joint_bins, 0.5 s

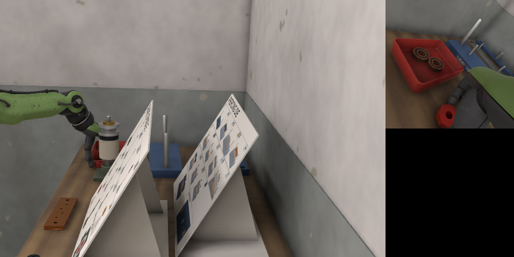R joints 8 14 78 -52 24, 529 -296 16, 0 0 -100, 93 -36 0, 28, tips 15 17 124, 15 76 125, 6 44 74, -10 41 66. Torso joints 885. Base. Camera -558 -1368 518, 80 54 -25, 57 -82 3

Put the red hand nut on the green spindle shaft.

128 128 128 128 128 9 128 135 128 128 119 128 128 128 128 128 128 128 128 128 128 128
